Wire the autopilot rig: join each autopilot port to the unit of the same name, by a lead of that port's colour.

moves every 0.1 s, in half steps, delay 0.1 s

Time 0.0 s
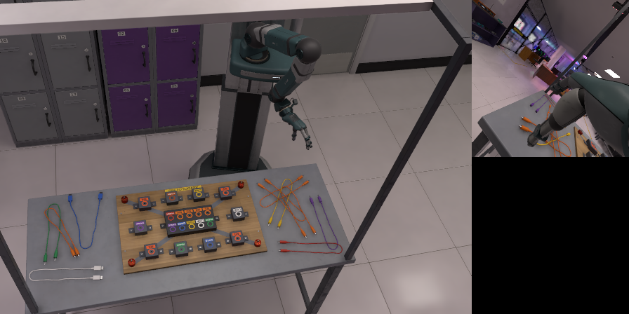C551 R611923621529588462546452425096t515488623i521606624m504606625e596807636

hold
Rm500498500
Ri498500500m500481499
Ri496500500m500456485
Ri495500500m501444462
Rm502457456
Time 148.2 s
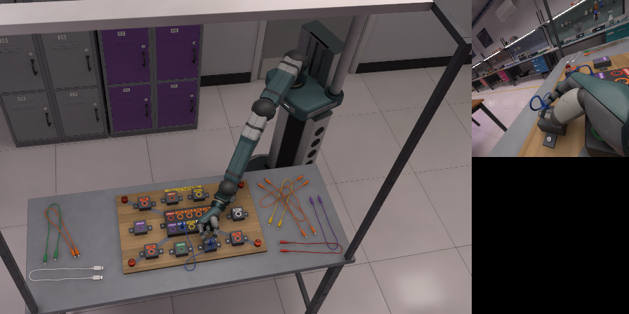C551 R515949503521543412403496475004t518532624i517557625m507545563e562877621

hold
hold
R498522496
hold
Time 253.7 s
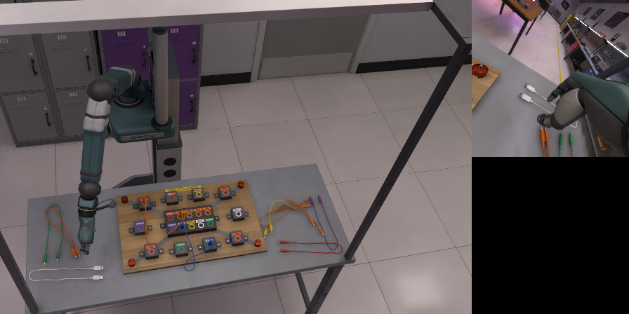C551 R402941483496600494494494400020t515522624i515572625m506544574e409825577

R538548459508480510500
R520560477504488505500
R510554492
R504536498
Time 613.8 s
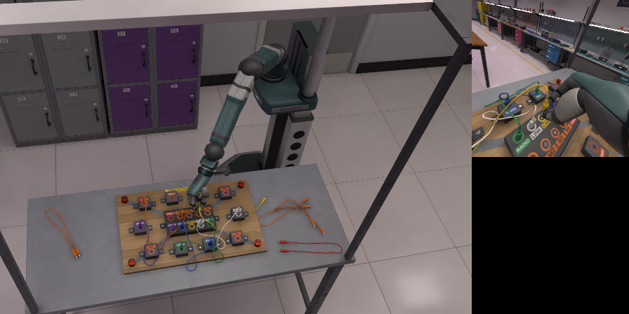C551 R501930528518588455420487441002t514534624i516558625m507545565e543837635

R467522481494524475500
R470532485494522478500t502506498
R478542490495514488500
R486546496498506496500
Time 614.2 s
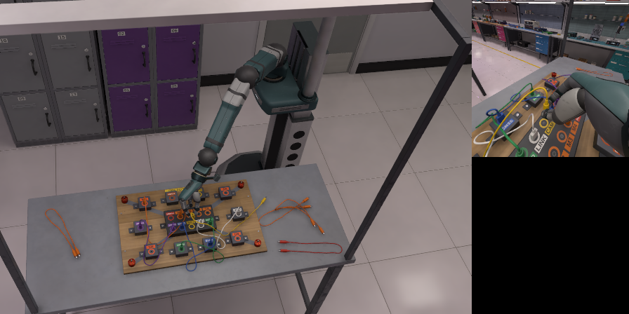C551 R495934523525581447410500457002t512534624i516558626m507545565e540847633

R492538498
R494524499
hold
R499502502
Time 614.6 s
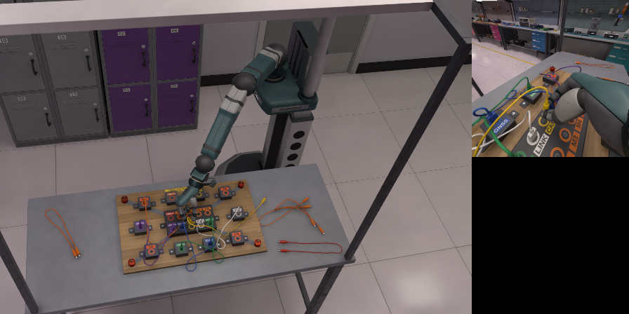C551 R493942522525580446409501459002t513534624i516558626m507545565e539854631

hold
hold
R503504502495496509500t502508498
R510510503489490519500i501494498
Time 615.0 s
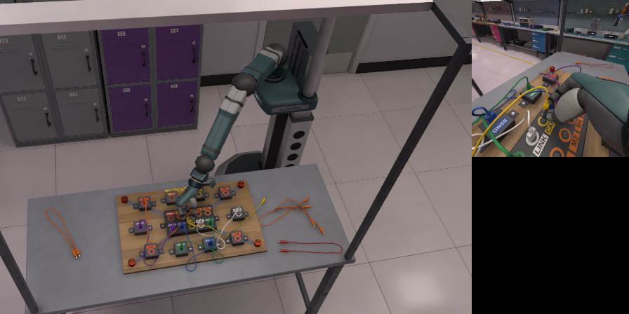C551 R493942522525580446409500459002t513534624i516558626m507545565e538854631

R512512503488486525500
R512510503489488523500m500500499
R508510502494492515500
R503508502
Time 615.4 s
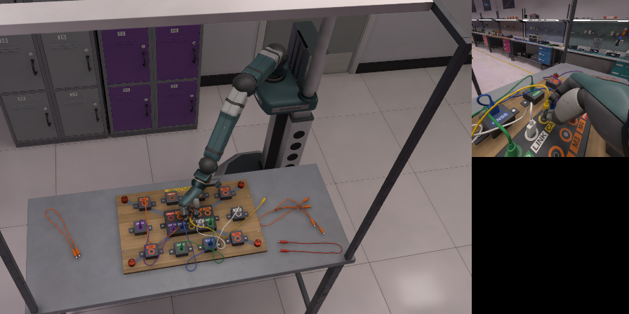C551 R495945523517579441414483452002t513534624i516557626m507545564e539854631

R500506500500500500500
R500504500
hold
R502502504
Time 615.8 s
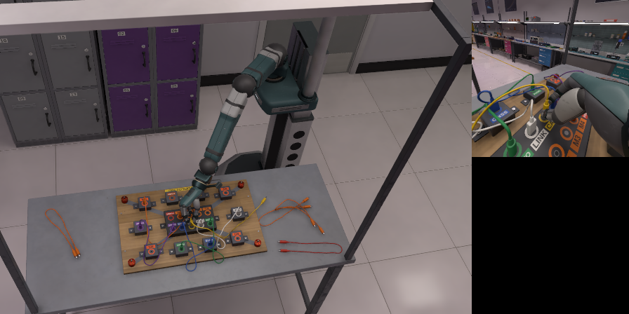C551 R495946523517579441415482451002t513534624i516557626m507545564e539855631

R501502503t502509497i501492497
R497502501t502511497i501491497m500500499
R497504498t503513496i502490496
R498502496t502511497i501492497
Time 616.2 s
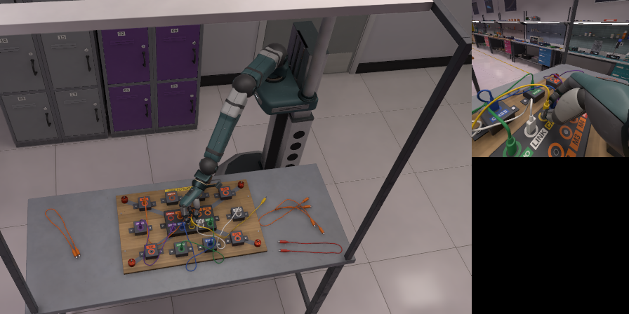C551 R495946523517579441415482451001t513534624i516557625m507545564e539855631

R502500497t502508498i501495499
R504500498
R503502502
Rt502507498i501493498
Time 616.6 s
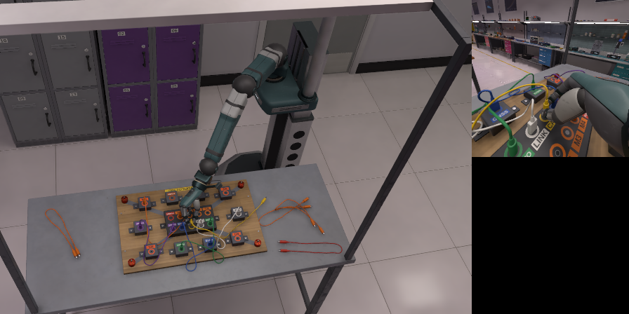C551 R495946523517579441415482451001t513535624i516558626m507545563e539856631

R499502502i501492497
R497504501t502509497i501490496
R498506499t502511497i501489496
Rt502513496i501489496
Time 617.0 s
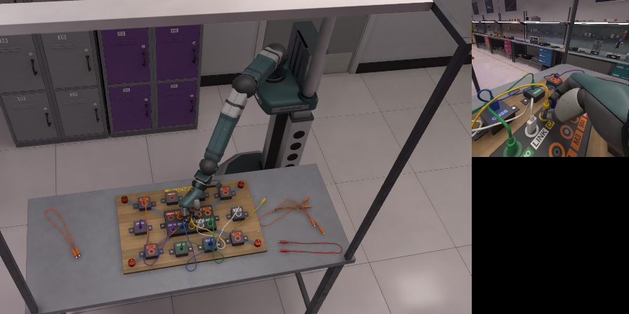C551 R495946523517579441415482451001t513535624i516557625m507545563e539855631

Rt502515495i502488496
Rt502516495i502486495
hold
hold
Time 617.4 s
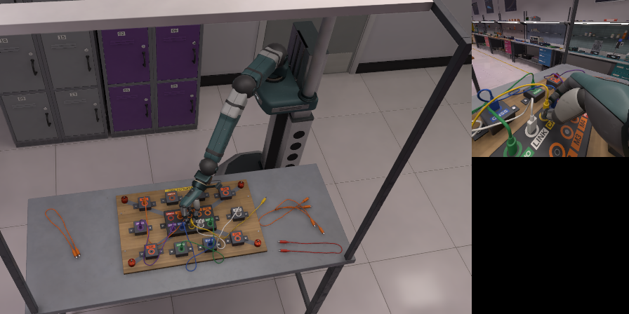C551 R495947523517579441415482451000t513536624i516557625m507545563e539856630

R499506502t503516494i503484494
R501506503
R499506502
R499506497
R501508498
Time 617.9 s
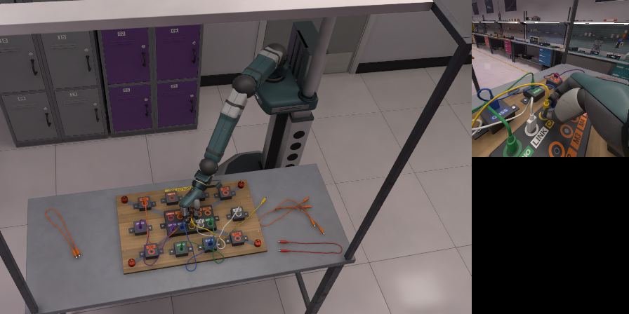C551 R495947523517579441415482451000t513536624i517557625m507545563e539856631

R503508499
hold
R502508501
R502510501
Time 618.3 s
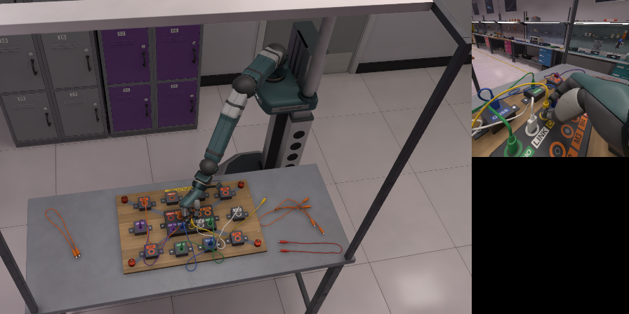C551 R495947523517579441415482451000t514536624i517558625m507545563e539856630

R500510500
hold
hold
hold
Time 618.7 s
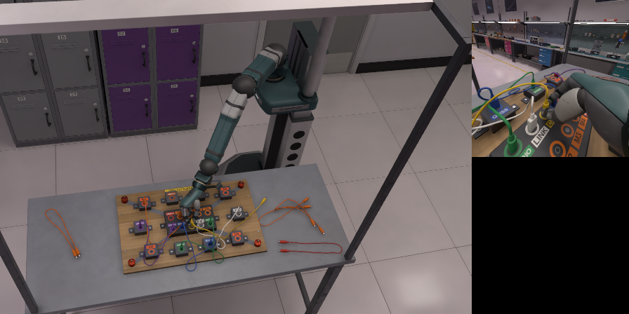C551 R495948523517579441415482451000t513536624i517558625m507545563e539856630

hold
R499506502
Rt502514495i502485494
R499506502
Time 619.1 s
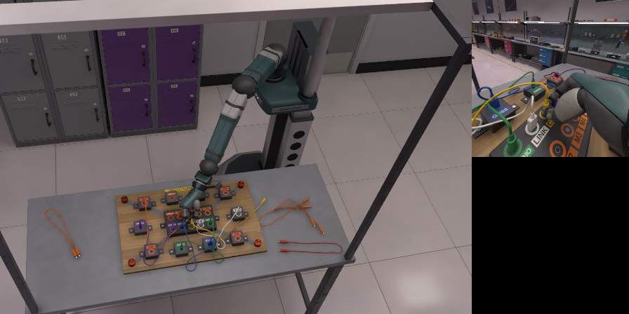C551 R495948523517579441415482451000t513536624i517558625m507545563e539856630

R498508499
R501508498
R504508498
R504508500i501486495
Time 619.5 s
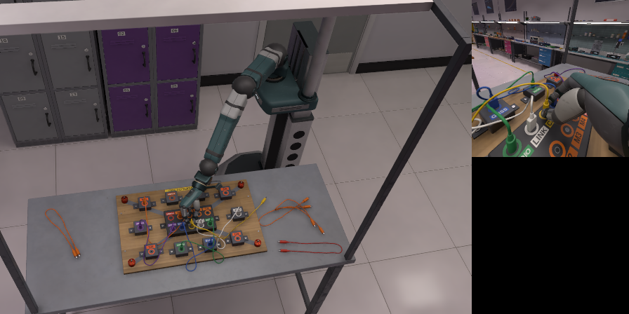C551 R495948523517579441415482451000t513536624i517557625m507545563e539857630

R502510504
R501510503
hold
R500510500
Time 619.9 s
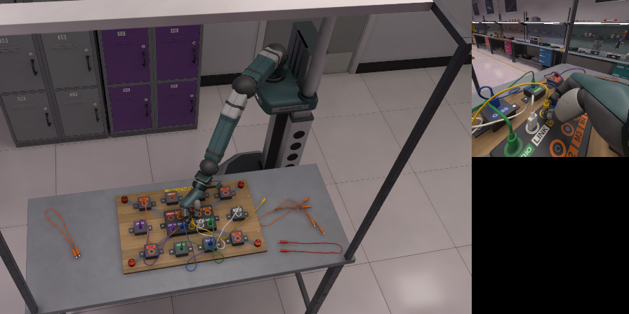C551 R496948523517579440415481451000t513536623i516557625m507545563e539857630

hold
hold
R500512500t503515495i503485494
R502516501t503516495i503484494
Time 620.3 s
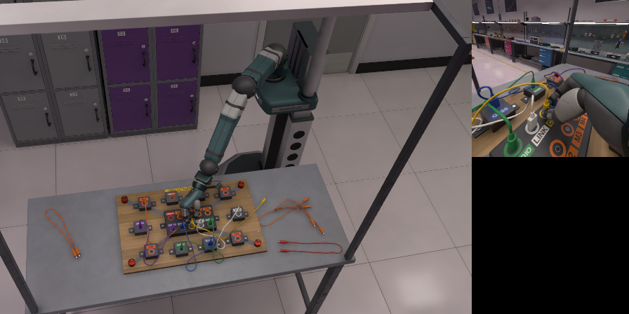C551 R496948523517579440415481451000t513536623i516557625m507545563e539857630

R502518501
R500518500t502516494
R501520498
R503522499
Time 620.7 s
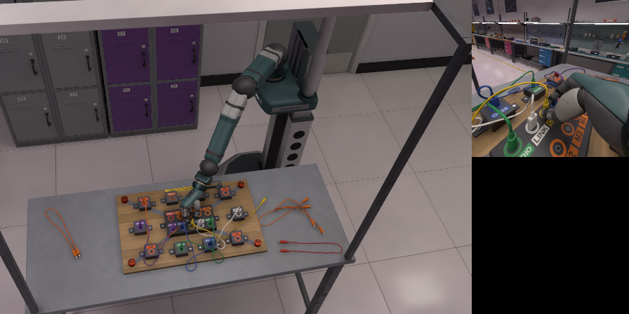C551 R496948523517578440415481451000t514536624i517557625m507545563e539857630

R503524502
hold
R501524503
hold
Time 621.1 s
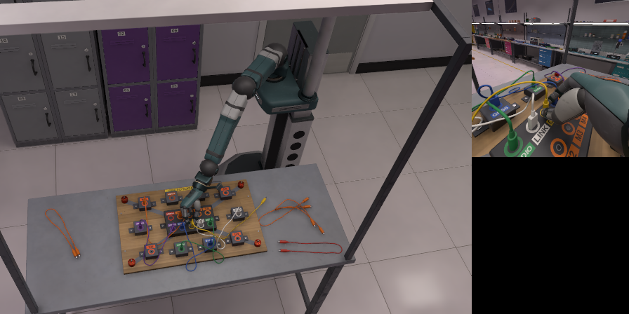C551 R496949523517578440415481451000t514537623i517557625m507545563e539858630

Rt503515495i502483493
hold
hold
R500522500
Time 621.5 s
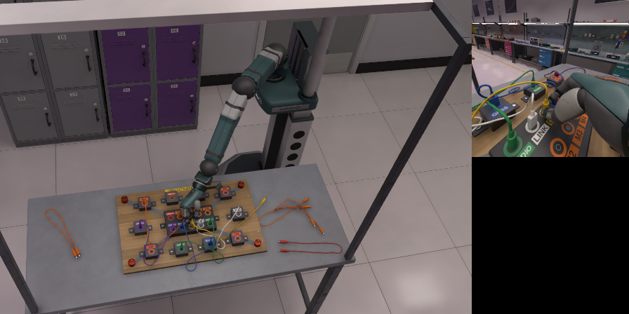C551 R496949523516578440415481452000t515536623i516557625m507545563e539858630

Rt502516494i503483493
R499524497
R500524496
R498522496
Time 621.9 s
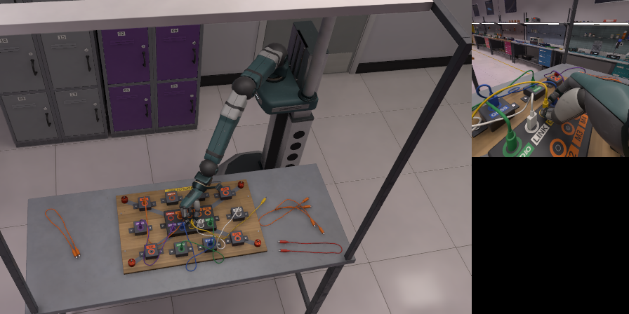C551 R495949523516578440415481452000t516536624i517557625m507545563e539858630

hold
R501516498
R503516502
R505516503
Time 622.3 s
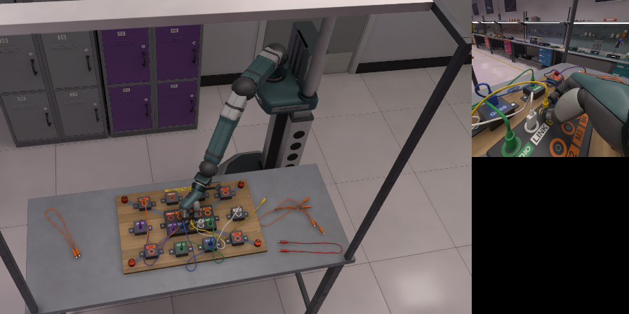C551 R495950523517578440415481452000t516536624i518557625m507545563e539859630

R507516504
R508516502
R505516499
R504516498
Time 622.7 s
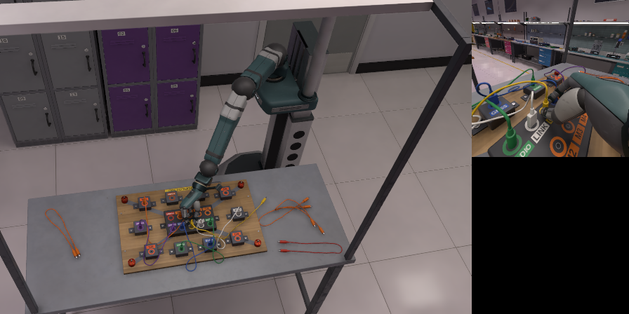C551 R496950523517578440415481452000t516537623i518558625m507545563e539858630

R501516498
hold
hold
R501512498t502519493i502478491
